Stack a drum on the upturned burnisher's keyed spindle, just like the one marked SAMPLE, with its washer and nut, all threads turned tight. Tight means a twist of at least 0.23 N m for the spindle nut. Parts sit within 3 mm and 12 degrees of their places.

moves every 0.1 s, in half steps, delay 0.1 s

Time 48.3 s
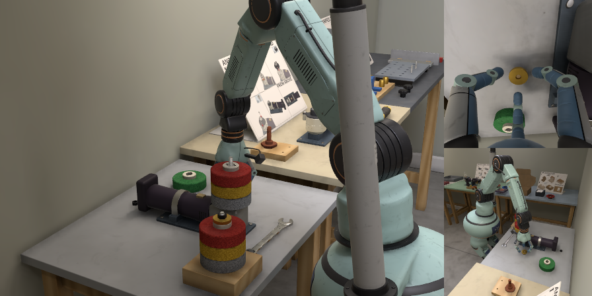C521 R506675622500600500409500458055t500464646i530518647m470518647e531542575

R498506499501466498500t500509498i487493496m513493496
R498506501501466498500t500504499i494497498m505497498
R498508499500468500500t500500501i503501501m497501501
R500510500500474500500
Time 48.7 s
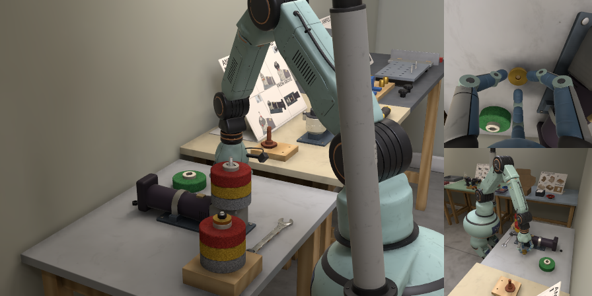C521 R505676623500600500423500437038t500471645i522513644m478513644e530543576

R500512500500482500500
R500510500t500499500
R500510500
R500512500
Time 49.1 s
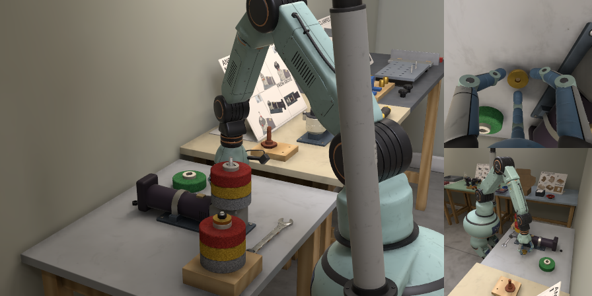C521 R505678622500600500430500429048t500468647i528516646m472516646e529544577

R500512500
R500510500
R500506500
hold
